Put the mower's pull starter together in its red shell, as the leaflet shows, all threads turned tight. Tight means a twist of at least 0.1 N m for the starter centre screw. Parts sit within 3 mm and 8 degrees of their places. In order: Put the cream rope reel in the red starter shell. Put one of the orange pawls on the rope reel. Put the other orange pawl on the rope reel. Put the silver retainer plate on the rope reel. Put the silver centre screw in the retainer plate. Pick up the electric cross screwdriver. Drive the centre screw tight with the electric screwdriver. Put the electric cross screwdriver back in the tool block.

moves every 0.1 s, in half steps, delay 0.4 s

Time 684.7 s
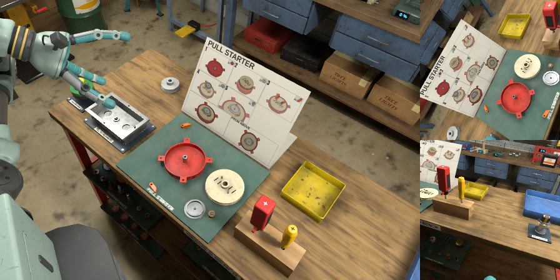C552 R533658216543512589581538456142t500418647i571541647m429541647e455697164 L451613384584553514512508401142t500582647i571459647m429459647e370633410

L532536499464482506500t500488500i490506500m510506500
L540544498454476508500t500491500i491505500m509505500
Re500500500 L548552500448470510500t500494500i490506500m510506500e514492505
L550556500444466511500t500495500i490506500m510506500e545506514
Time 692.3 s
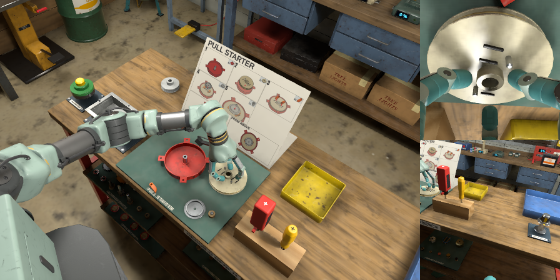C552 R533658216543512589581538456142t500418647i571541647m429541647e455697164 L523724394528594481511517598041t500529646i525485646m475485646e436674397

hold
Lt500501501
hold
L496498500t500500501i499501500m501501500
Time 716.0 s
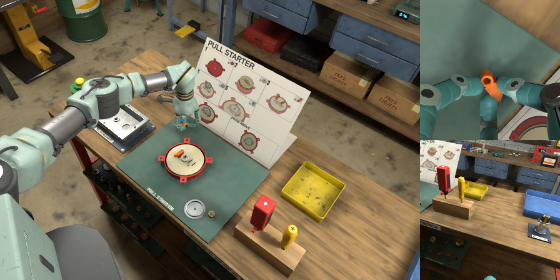C552 R533658216543512589581538456142t500418647i571541647m429541647e455697164 L485729450501600500466500594011t500516646i511492644m491492644e431654407

L507430436500508500500
L512446403500512502500
L517466383498514502500t500494498i498503499m501503499
L518484373498516502500m502504499
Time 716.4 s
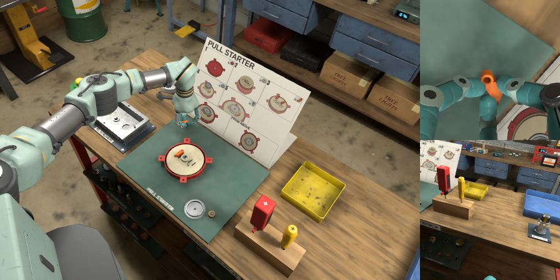C552 R533658216543512589581538456142t500418647i571541647m429541647e455697164 L486722449501600500467500594012t500517646i511492645m491492644e428651409

L520492371498516500500t500493497i497504498m503504498
L518502375498514500500
L517506381498514500500
L512508403498512500500t500494498i498503499m501503499
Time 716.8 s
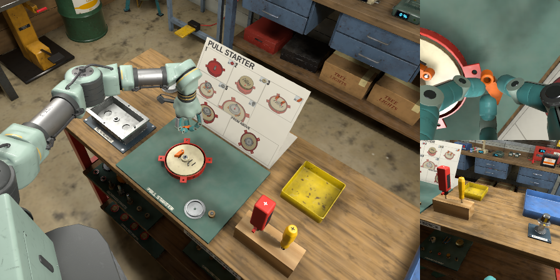C552 R533658216543512589581538456142t500418647i571541647m429541647e455697164 L489715430500600501475499597012t500517646i510492645m491492644e421648412

L509508428498510500500
L504504460
Lm501504499
L498498498
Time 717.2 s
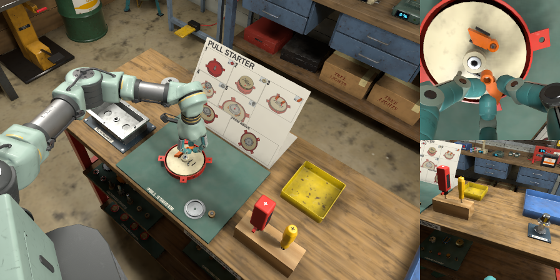C552 R533658216543512589581538456142t500418647i571541647m429541647e455697164 L492716408500600501483499599011t500516646i510492644m491492644e422650411

hold
hold
L496506496508502502500
L492516494514502505500
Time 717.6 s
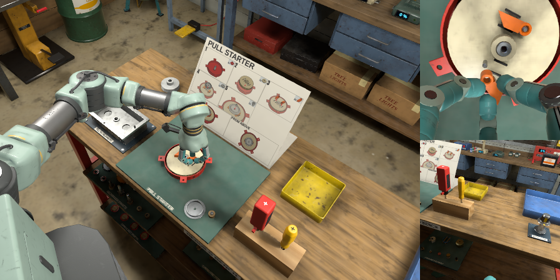C552 R533658216543512589581538456142t500418647i571541647m429541647e455697164 L493717403500600500486500599011t500516647i510492645m491492645e423651411

L494526494512504505500
L496530498
L496522498
L496512498500504500500
L496502498500506500500t500495498i500503499m499503500
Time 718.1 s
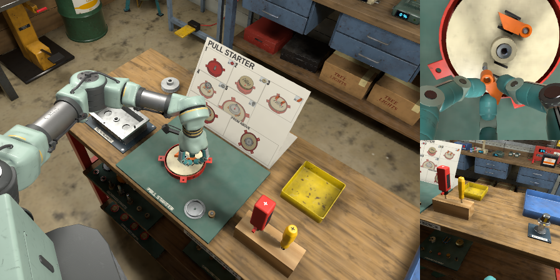C552 R533658216543512589581538456142t500418647i571541647m429541647e455697164 L492719403498600505487495599011t500516647i510492645m491492645e424651410

L496500498500506500500
hold
hold
hold
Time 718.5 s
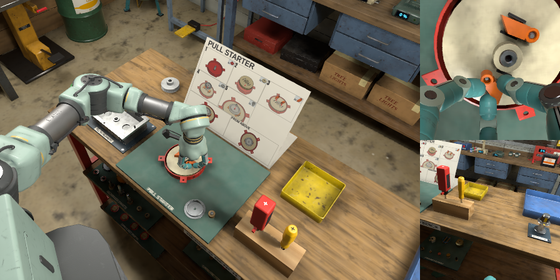C552 R533658216543512589581538456142t500418647i571541647m429541647e455697164 L492723403497600506489493599011t500516647i510492645m491492645e425653410

hold
Lt500498499i500502500m500502500
Lt500501500i500500501m501500500
Lt500502500i501499500m499499500
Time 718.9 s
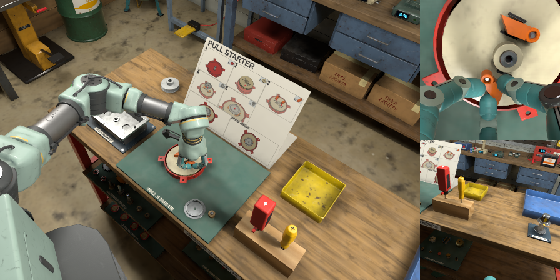C552 R533658216543512589581538456142t500418647i571541647m429541647e455697164 L492723402497600506491493599012t500516647i510492645m491492645e424653410

Lt500503500i503499500m497498500
Lt500503500i504498500m495498500
Lt500505500i506497501m493497501
Lt500503500i507497501m493498501
Li505499501m494498501
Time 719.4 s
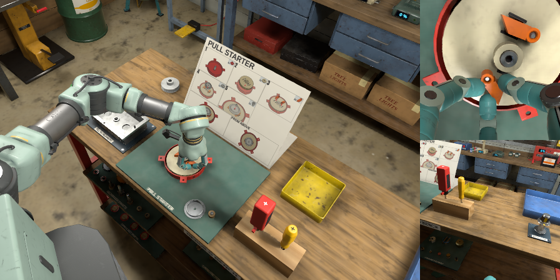C552 R533658216543512589581538456142t500418647i571541647m429541647e455697164 L491723402497600506491493599014t500518647i510491645m491492645e424653410

Li504500501m496499501
hold
L504496500496500498500
L516496501490500494500
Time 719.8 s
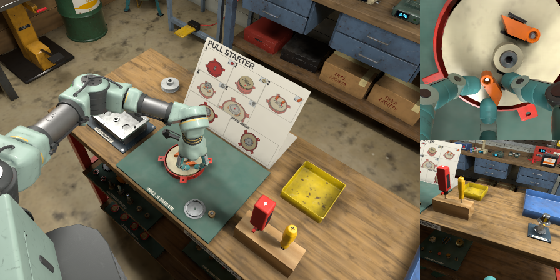C552 R533658216543512589581538456142t500418647i571541647m429541647e455697164 L491723402497600506491493599026t500523647i517489646m484489646e424653410

L528498505488500493500m499500500
L534498506
L527498511
L517496517
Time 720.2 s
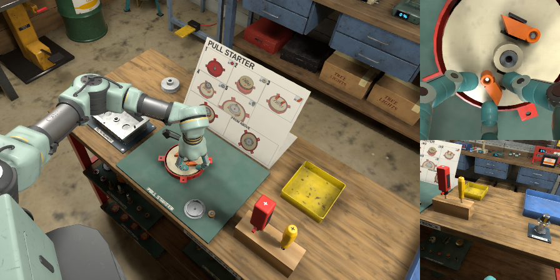C552 R533658216543512589581538456142t500418647i571541647m429541647e455697164 L492723402498600505491495599029t500523647i519489646m481488646e425653409

L505496522
L497496522
L495498516
L494498510
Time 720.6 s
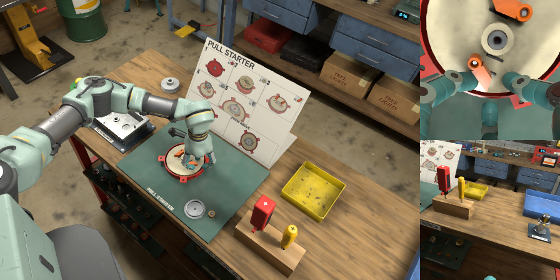C552 R533658216543512589581538456142t500418647i571541647m429541647e455697164 L498723404500600500491500600029t500523647i519489646m480488646e428654408

L496498504
L496496502i501500500
L496484502
L494466504
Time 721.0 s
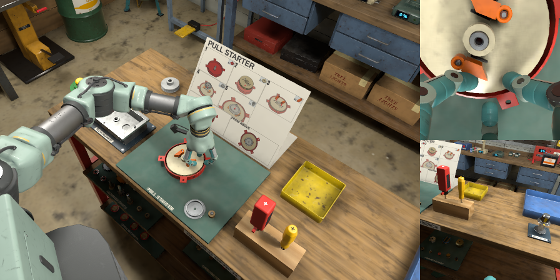C552 R533658216543512589581538456142t500418647i571541647m429541647e455697164 L498723407500600500491500600029t500523647i519489646m480488646e428653408

L492452510
L489452519
L491464520
L493480512
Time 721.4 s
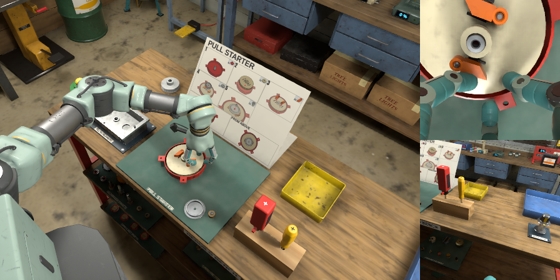C552 R533658216543512589581538456142t500418647i571541647m429541647e455697164 L498722408500600500491500600030t500523647i519488646m480488646e427652409

L496492504
hold
hold
L497494488502510496500t500508500i507496500m493496500
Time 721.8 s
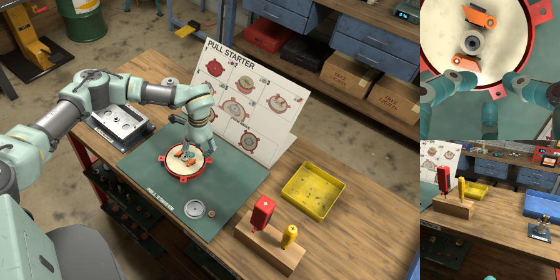C552 R533658216543512589581538456142t500418647i571541647m429541647e455697164 L496714411501600500491500600030t500523647i520489646m480488646e426648410

L495490474506520490500t500516500i513492500m487492500
L492484458509534482500
L489480444513542477500
L489480434517550477500m496498500
L489484426519556479500
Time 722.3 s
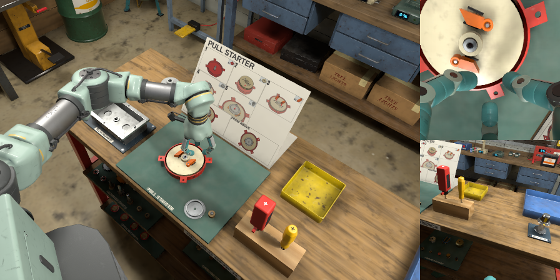C552 R533658216543512589581538456142t500418647i571541647m429541647e455697164 L496714410502600501494499600036t500526647i523487646m478487646e424648411

L488492422517560485500
L490496418518562491500
L490502418518562497500
L490504416520562499500
